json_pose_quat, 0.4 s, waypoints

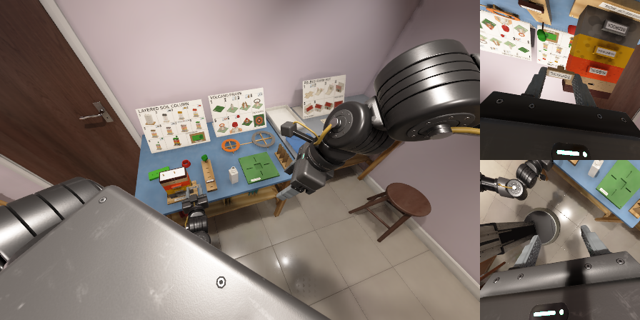R 372 34 482, -3 33 -94, 100 8 0, 74. L 369 428 139, 69 70 -18, -71 70 0, 48. Base. Head 28 50. Camera 118 36 840, 57 30 -77, 47 -88 0
{"right": {"position": [0.372, 0.034, 0.482], "rotation": [0.124, -0.668, -0.725, -0.113], "gripper": 0.074}, "left": {"position": [0.369, 0.428, 0.139], "rotation": [0.591, -0.298, 0.709, 0.245], "gripper": 0.048}, "base": [0.000, 0.000, 0.000], "head": [0.487, 0.871]}

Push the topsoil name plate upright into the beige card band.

{"right": {"position": [0.373, 0.035, 0.482], "rotation": [0.128, -0.668, -0.724, -0.115]}, "left": {"position": [0.327, 0.474, 0.152], "rotation": [0.690, -0.256, 0.613, 0.287], "gripper": 0.047}, "base": [0.000, 0.000, -0.001]}
